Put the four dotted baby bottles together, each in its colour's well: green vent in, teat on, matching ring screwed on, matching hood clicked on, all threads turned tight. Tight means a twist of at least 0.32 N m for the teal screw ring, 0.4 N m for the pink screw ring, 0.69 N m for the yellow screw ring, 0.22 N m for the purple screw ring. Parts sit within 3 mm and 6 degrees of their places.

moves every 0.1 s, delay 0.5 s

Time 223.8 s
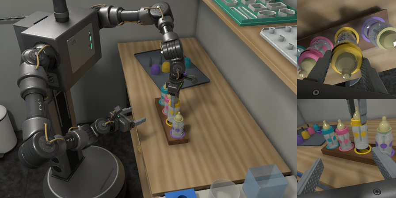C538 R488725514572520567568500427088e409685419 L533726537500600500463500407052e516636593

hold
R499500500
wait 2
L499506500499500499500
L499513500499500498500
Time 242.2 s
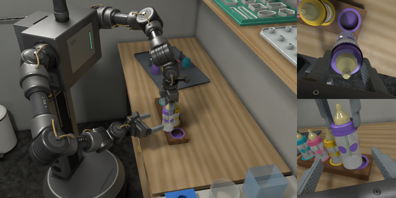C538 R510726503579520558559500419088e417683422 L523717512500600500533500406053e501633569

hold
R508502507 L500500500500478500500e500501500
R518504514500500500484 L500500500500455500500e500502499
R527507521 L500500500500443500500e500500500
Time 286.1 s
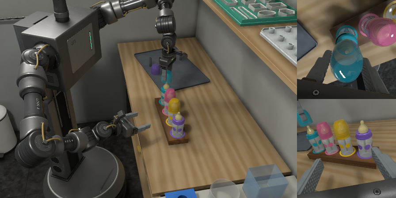C538 R495725504579520558559501420088e407682418 L525716580500600500453500412054e520625636

L500524500e504513497
L500519500
L499514500499501500505
L499512500
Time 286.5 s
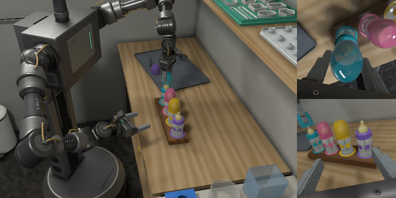C538 R495725504579520558559501420088e407682418 L526720579500600500453500412054e521626636

L500509500500500500500
hold
L500501500500500500514
hold
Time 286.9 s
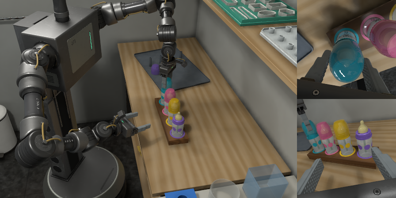C538 R495725504579520558559501420088e407682418 L526729579500600500453500412057e522632634

hold
hold
L500500500
hold
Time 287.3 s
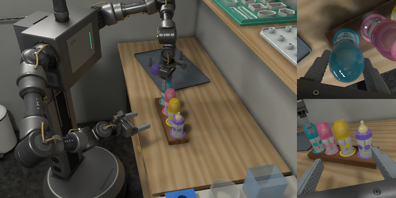C538 R495725504579520558559501420088e407682418 L526731579500600500453500412059e523634634

hold
hold
L500510500
L500520500
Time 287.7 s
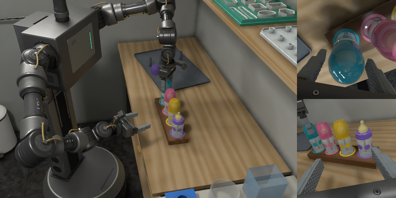C538 R495725504579520558559501420088e407682418 L526732579500600500453500412072e523635634

L500528501
L500527500
L500523500
L500518500
L499516501
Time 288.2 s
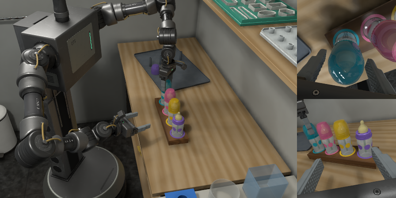C538 R495725504579520558559501420088e407682418 L526734579500600500453500412072e523637633

L499519502
L500519502
hold
hold
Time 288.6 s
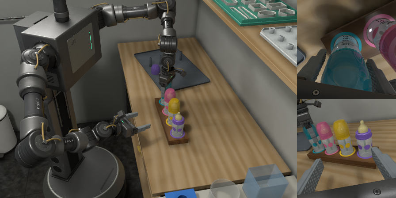C538 R495725504579520558559501420088e407682418 L526743579500600500453500412072e524643632

hold
L500506503
L500492503e499489501
L501472501e496475501
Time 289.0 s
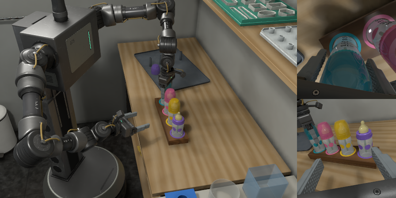C538 R494725504579520558559500420088e407682418 L526744579501600499453499412072e524644632

L500452500
L498443500
L498446501500500499506
L499460507
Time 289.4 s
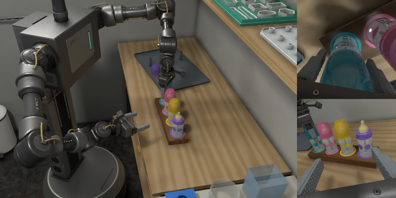C538 R494725504579520558559501420088e407683418 L526743579500600499453499412072e524644632

L500475516
L498489530
L496497544
L493503555500499501500e491502551
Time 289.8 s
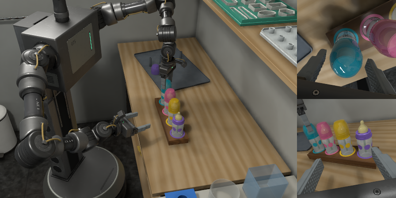C538 R494725504579520558559501420088e407683418 L526725579500600500453500412072e522632634

L493507560
L493510560
L494511560501499500500
L493512560
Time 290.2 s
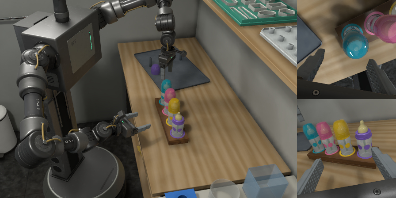C538 R495725504579520558559501420088e407682418 L525716587501600500453500412078e519625642

L493513560
L493513560e469518555
L493514560500499500500e465519551
L494515559
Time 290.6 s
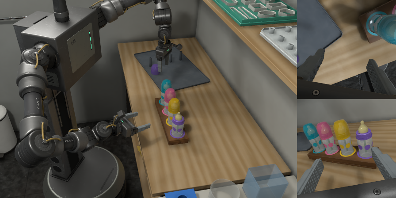C538 R495725504579520558559501420088e407682418 L521719610500600499454499411078e514627664

L494517558
L494520557
L494523554
L495528544501499500500
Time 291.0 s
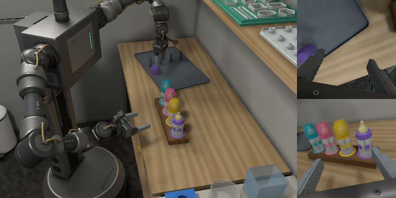C538 R495725504579520558559501420088e407682418 L518724634500600500454500411078e503634686

L496532531
L498529517
L500522506
L500512501
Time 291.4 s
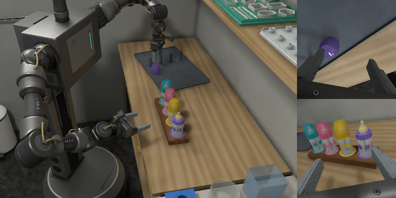C538 R495725504579520558559501420088e407682418 L514732657500600499455499411078e486645704

hold
hold
hold
hold
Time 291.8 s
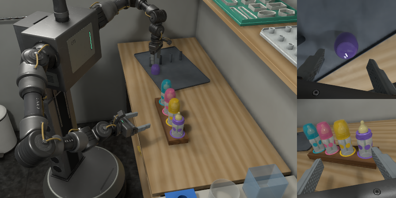C538 R495725504579520558559501420088e407682418 L513743668499600500456500410078e476653711

L501510499
Re500500500 L501520499e504506497
L500528500e506509495
L500530501e505510496
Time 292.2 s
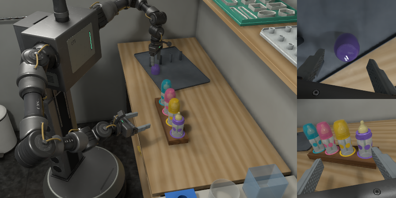C538 R495725504579520558559501420088e407682418 L512745668500600500456500410078e477653711

L500525500
L500517500
L500508499
L500503500
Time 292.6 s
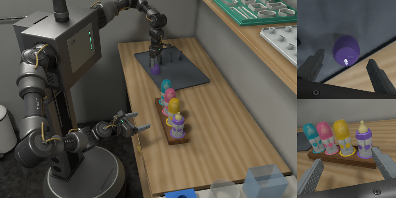C538 R495725504579520558559501420088e407682418 L513750668500600500456500410078e478654710

hold
L499500501500500500473
hold
hold
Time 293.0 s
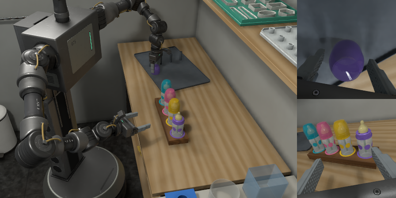C538 R495725504579520558559501420088e407683418 L513759668500600500456500410078e481657708

hold
hold
hold
hold
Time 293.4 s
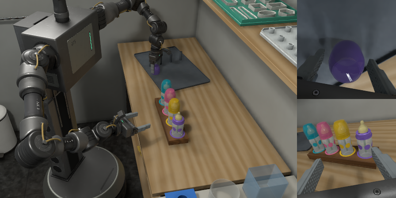C538 R495725504579520558559501420088e407683418 L513760668500600500456500410072e481657708

hold
L501490499
L503479498
L511474493
L520476485
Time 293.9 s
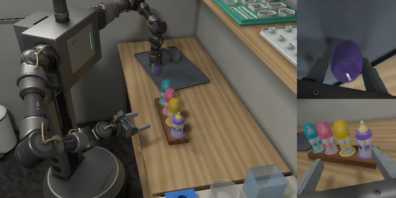C538 R495725504579520558559501420088e407683418 L513760668500600500455500410054e481657708

L528477472
L531478461500500500500
L529479453
L526479449
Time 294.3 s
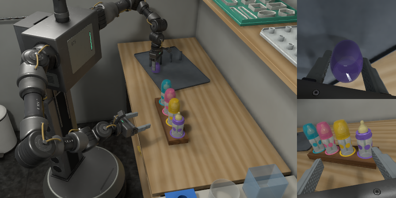C538 R495725504579520558559501420088e407683418 L514754668500600500456500410054e480657709

L522480448
L520481447
L518482445e532480452
L516482445e529480450
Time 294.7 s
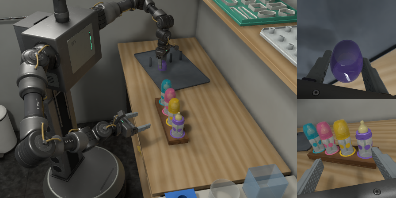C538 R495725504579520558559501419088e407683418 L525745657500600500456500410054e489653702

L515482444e525481451
L512483444500499500500e521481450
L511482444e518480446
L510482444e514481448
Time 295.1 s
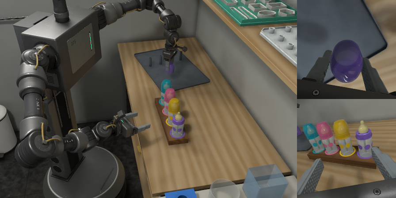C538 R495725504579520558559501419088e407683418 L534738636500600500456500410054e504648687

L509483443
L508483442
L506483443
L504484443e501485445
